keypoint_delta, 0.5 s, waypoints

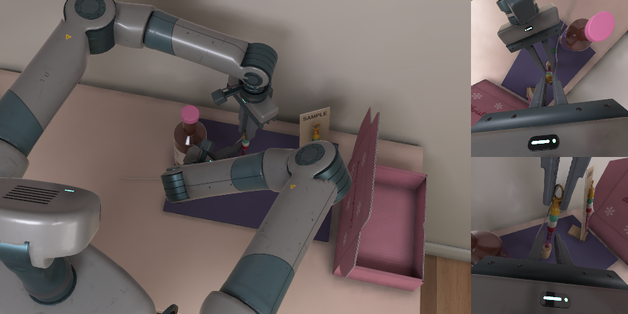R 103 1286 711, 59 53 61, 72 0 -69, 25. L 105 1184 716, 0 100 0, -57 0 82, 15. Base. Camera 1411, 6 88 48, 100 -7 0

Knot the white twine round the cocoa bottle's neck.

R473474470498501502499501502 L500518500492500468508500529 B500500500
